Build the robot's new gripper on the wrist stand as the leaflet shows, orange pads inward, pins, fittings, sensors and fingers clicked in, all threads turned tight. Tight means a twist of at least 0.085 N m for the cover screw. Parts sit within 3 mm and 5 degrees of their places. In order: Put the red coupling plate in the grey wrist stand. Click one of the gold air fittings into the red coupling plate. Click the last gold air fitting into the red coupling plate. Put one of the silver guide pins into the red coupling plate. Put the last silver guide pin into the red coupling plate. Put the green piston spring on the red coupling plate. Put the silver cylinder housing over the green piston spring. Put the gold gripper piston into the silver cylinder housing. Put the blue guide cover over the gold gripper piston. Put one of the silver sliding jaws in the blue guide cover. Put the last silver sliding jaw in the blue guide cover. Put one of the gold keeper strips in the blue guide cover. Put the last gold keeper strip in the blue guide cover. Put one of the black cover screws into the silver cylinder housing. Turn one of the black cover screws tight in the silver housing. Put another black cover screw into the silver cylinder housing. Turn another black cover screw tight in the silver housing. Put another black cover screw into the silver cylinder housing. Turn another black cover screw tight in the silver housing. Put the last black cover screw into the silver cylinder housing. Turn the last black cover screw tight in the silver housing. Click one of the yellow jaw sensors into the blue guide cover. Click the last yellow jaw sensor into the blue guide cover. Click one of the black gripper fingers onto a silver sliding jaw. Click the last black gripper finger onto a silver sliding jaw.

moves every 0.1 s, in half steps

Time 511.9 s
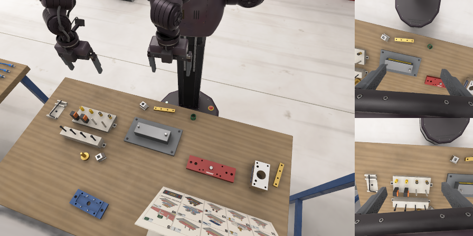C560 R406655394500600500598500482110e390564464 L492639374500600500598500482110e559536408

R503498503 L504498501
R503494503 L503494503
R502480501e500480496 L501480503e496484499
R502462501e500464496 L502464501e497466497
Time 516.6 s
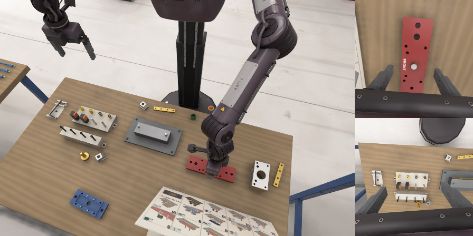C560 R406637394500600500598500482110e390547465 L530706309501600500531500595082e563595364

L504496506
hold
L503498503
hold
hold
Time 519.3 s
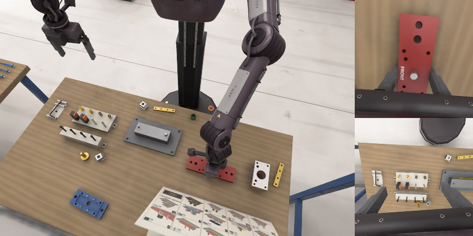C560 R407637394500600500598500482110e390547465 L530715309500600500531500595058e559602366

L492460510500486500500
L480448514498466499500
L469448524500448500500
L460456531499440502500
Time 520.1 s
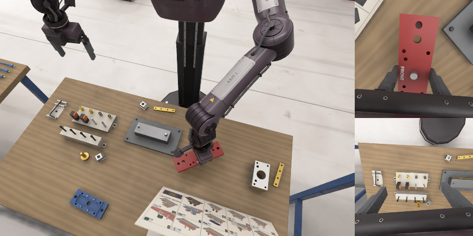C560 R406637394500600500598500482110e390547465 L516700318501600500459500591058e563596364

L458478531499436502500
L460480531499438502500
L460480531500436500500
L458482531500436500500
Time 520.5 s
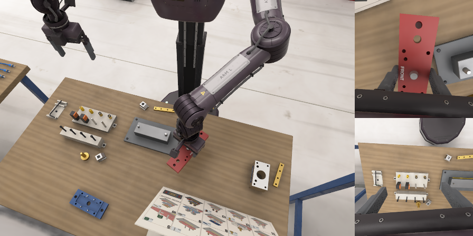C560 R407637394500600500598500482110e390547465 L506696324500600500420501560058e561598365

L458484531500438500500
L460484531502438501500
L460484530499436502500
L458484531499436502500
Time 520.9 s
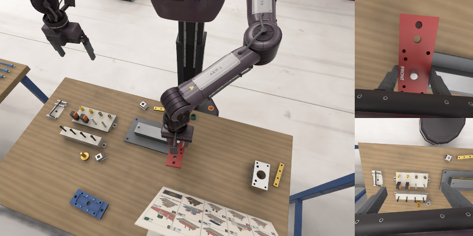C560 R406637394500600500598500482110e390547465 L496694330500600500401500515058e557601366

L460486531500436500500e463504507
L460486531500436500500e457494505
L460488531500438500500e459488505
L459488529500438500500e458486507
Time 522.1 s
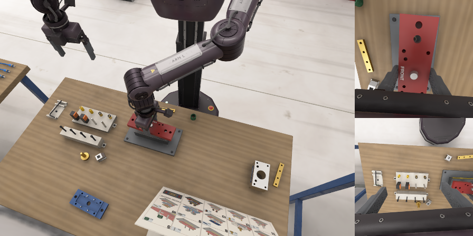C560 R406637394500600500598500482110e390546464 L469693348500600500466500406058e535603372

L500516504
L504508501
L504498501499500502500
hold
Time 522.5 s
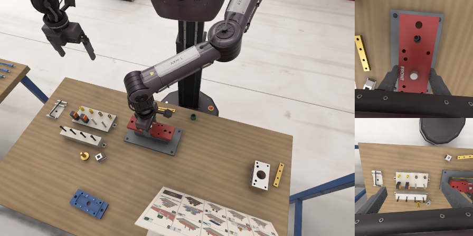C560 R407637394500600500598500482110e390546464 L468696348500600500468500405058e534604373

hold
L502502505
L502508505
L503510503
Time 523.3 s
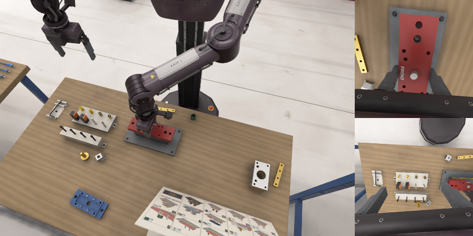C560 R406637394500600500598500482110e390546464 L468699348500600500469500405058e533606374

hold
hold
L503500503
L503506503
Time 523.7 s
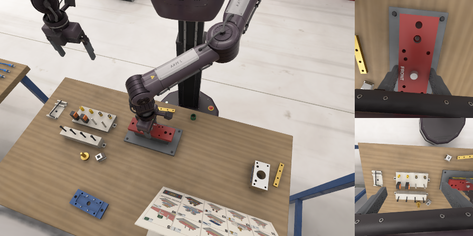C560 R407637394500600500598500482110e390546464 L468701348500600500469500405058e533606374

L503510503
L503508503
hold
R503498503
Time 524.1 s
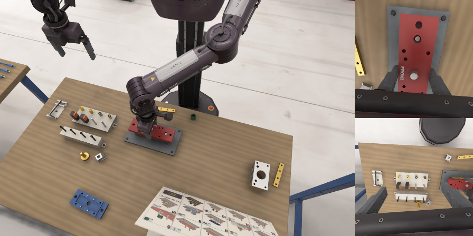C560 R407637394500600500598500482110e390546464 L468702348500600500469500405058e533608374

hold
hold
L503500503500500500514
hold
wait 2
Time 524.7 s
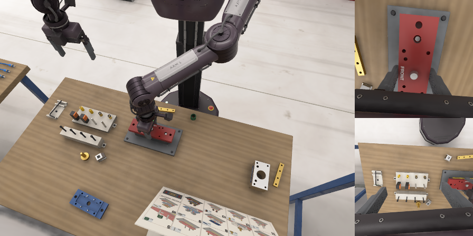C560 R407637394500600500598500482110e390546464 L468702348500600500469500405059e532608375

hold
L504498501
hold
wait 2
L504478501
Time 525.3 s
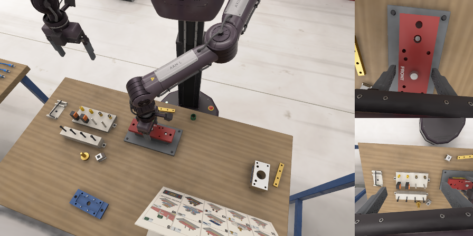C560 R406637394500600500598500482110e390546464 L468703348500600500469500405072e532608375

L506458502
L515446506
L530440512500500500492e540462475
L555440517e561448466
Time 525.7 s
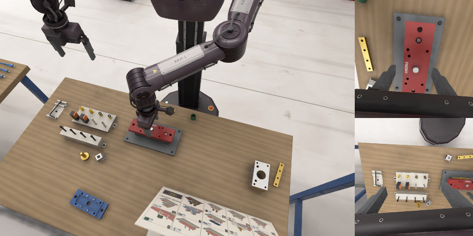C560 R406637394500600500598500482110e390546464 L471692349500600499469500405072e539602370

L578448526500500500485e578440466
L592458529e586432473
Re501498492 L595464531503500499492e579428484
Re500500494 L595470533e576432491
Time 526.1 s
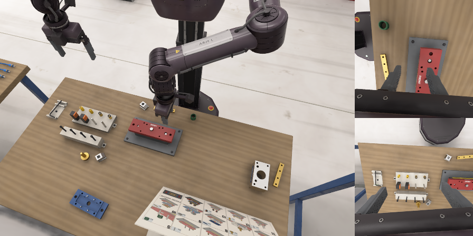C560 R407637394500600500598500482110e390546464 L489682355500600499469499405050e558587364

L595474533503500499496e584450499
L597476532e590470505
L597478532
L597482532
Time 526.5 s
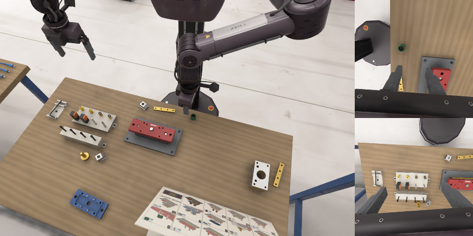C560 R406637394501600500598500482110e390547464 L510676362500600500469500405046e578579365

L598484530500500500500
L599488532
L597490532e592490540
L593494530
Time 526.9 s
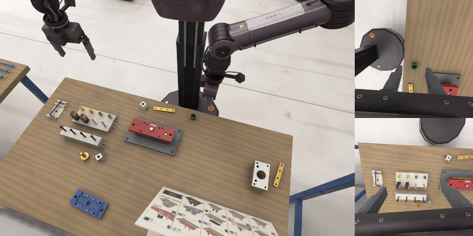C560 R407636394500600500598500482110e390546464 L532674369500600500469500405046e600577373

L586500527
L566508524
L542512514
L519510507
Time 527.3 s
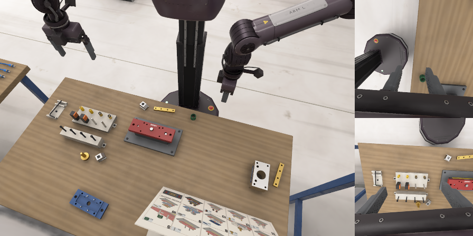C560 R407636394500600500598500482110e390546464 L546675373500600500469500405046e614579383

hold
hold
hold
hold
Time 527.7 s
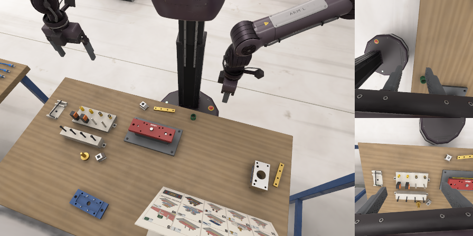C560 R406637394500600500598500482110e390546464 L547676374500600500469500405046e614579383

hold
R499500504498496499500 L504498501
R492502503498492499500
R490504505498488499500
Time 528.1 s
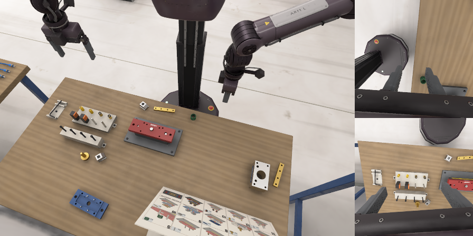C560 R406637394501600499599499485110e389547465 L547675374500600500469500405046e614579383

R487508506496484499500
R483510504496482500500e492520510
R481512505496478500500e490526509
R480516507496472499500e489526513
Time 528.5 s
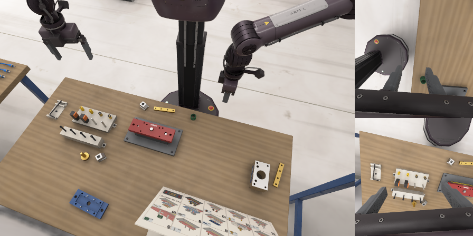C560 R402639394502600497600498499110e388551468 L547675374500600500469500405046e614579383

R482520508494468498500e489528513
R482526508494464500500e487532512
R484528509496460500500e485536511
R486532508496458500500e485540511
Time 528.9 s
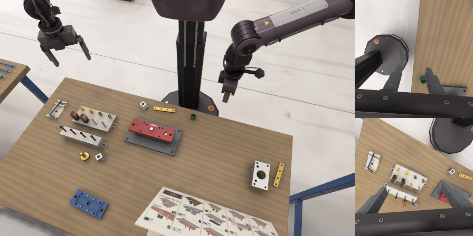C560 R398645396504600494596498527110e385558472 L547675374500600500469500405046e614579383

R489536506494454500500e486546508
R493540506496448500500e484548507
R500544506495444502500e486552503
R505546504495442502500e486556497
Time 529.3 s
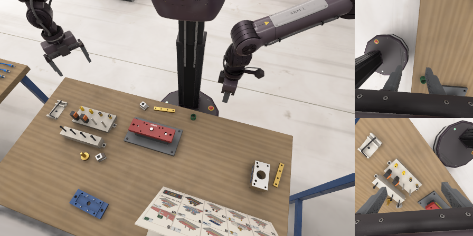C560 R396655396507599492578499562110e382568474 L547675374500600500469500405046e614579383

R510546502495440502500e488556493
R513548499495436502500e489556489
R519548497495432502500e490558481
R524546494497432503500e492554476
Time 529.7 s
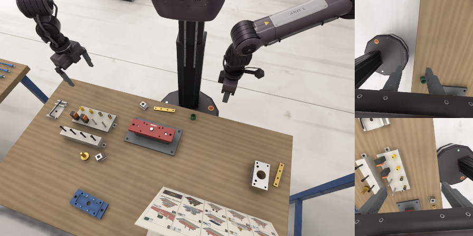C560 R398666396510599492539503592110e380580472 L547675374500600500469500405046e614579383

R527544491496430505500
R529544492496430505500
R530538490496430505500e497542469 Le497500501
R528536489496430505500e499536465
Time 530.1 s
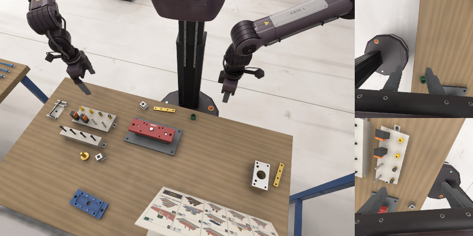C560 R404676393511599495486506599110e379589466 L547675373500600500469500405046e614579383

R527532487495432507500e500532461 L501500503
R527532491497434507500e502532462
R524524488497436507500e503524460
R523522490500442506500
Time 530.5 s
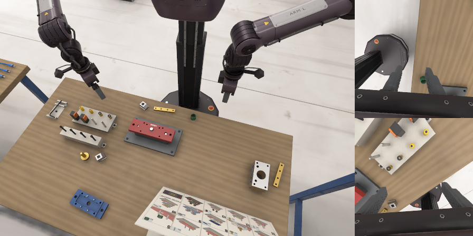C560 R409683390507600498439506579110e379595458 L547676374500600500469500405046e614579383

R521518491500446506500
R517516494500452506500e504512469
R514512492500458506500e503506471
R509508493498464506500e505510476
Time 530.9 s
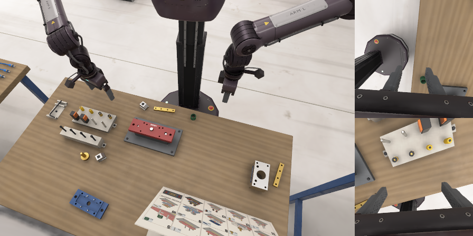C560 R413687388503600500413503550110e380598452 L547676374500600500469500405046e614579383

R509508495499470504500e503506482
R508506497500476504500
R505502498501484503500
R504500501500492500500
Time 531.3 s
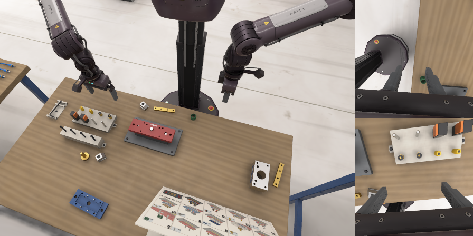C560 R414688387500600500405500533110e381599448 L547676374500600500469500405046e614579383

hold
R501498503
hold
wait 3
R503498503
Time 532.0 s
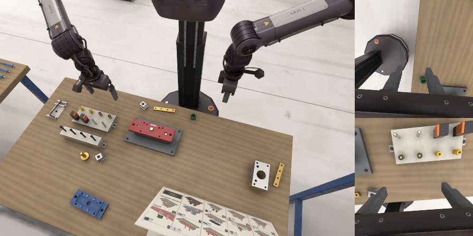C560 R414688387500600500405500532110e381599449 L547676374500600500469500405046e614579383

hold
hold
hold
R502494490499500502473
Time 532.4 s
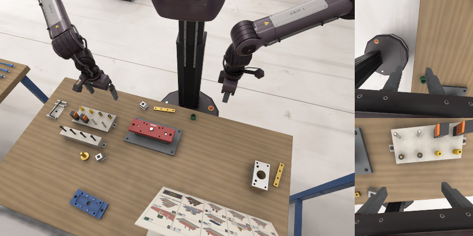C560 R415688387500600500405500532110e381599449 L547676374500600500469500405046e614579383

R505494476500500500460
R508510458500500500460e510508452
R509530445500500500460e517516440
R507544445500500500460e521524442
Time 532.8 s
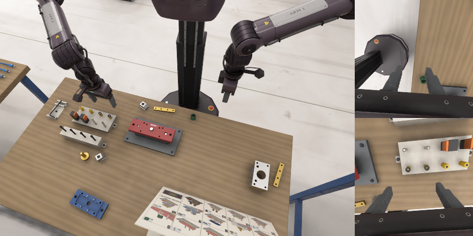C560 R416692376501600500405500532080e383602440 L547675373500600500469500405046e614579383

R507554455500500500460
R504544474499500502460
R502532490499500502462
R500516500
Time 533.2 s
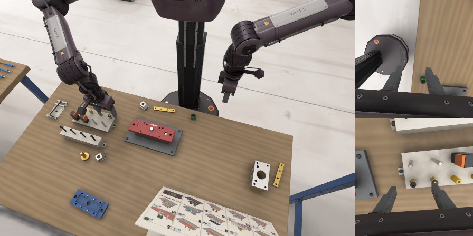C560 R416701371500600501405500532070e386606433 L547676373500600500469500405046e614579383

R501504503
hold
hold
hold
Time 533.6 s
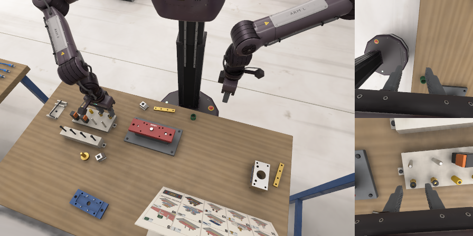C560 R416702371500600500405500532037e386607433 L547676374500600500469500405046e614579383

hold
hold
R502508501
R504520501498500499500
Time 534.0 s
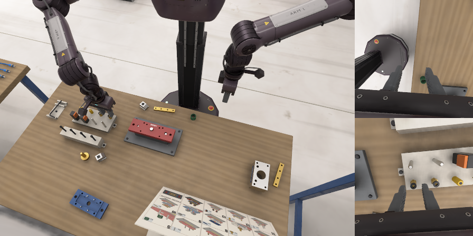C560 R417703370500600500405500532032e387607432 L547676374500600500469500405046e614579383

R504528501
R501530503
R501526503
R501516503
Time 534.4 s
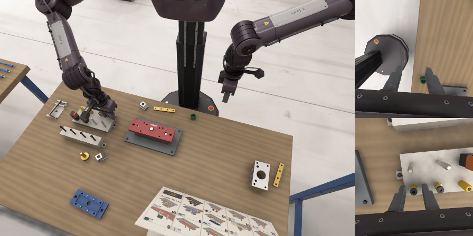C560 R417710370500600500405500532032e388609432 L547676374500600500469500405046e614579383

R501508503
hold
hold
R500498500500500500468
hold
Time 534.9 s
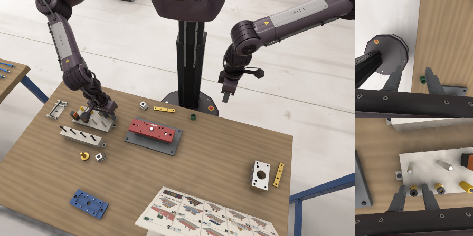C560 R417710371500600500405500532032e388610432 L547676374500600500469500405046e614579383

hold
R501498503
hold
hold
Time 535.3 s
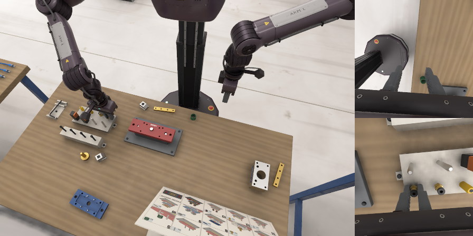C560 R417710370500600500405500532013e388610432 L547676374500600500469500405046e614579383

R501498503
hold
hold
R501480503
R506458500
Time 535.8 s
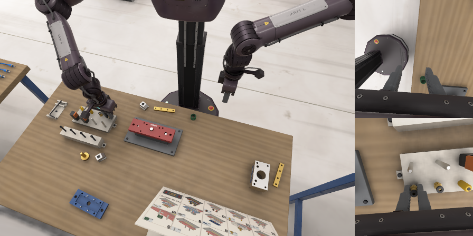C560 R417707370500600500405500532013e388609432 L547676373500600500469500405046e614579383

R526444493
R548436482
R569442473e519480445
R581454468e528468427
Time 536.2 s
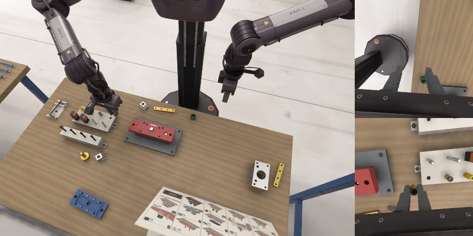C560 R426696367501600500405501532013e389606427 L547675374500600500469500405046e614579383

R589464464e538464420
R591470465e544462421
R591476465e552460422
R591478465e563460422
